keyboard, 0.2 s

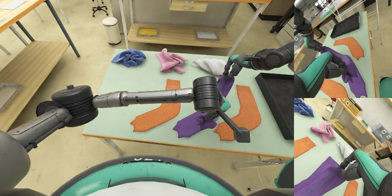R 363 416 388, 0 100 0, -5 0 100, 0, tips 16 36 124, 21 49 125, 8 50 125, -12 47 122, -28 49 109. L 225 418 185, -1 100 -1, -89 -1 -46, 0, tips 17 -44 125, 23 -56 126, 9 -53 127, -12 -47 121, -27 -49 110. Base. Head 0 54. Camera 1370, 0 84 54, 100 0 0

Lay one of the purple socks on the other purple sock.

R> d14 f15 s4 L> d14 f16 s3
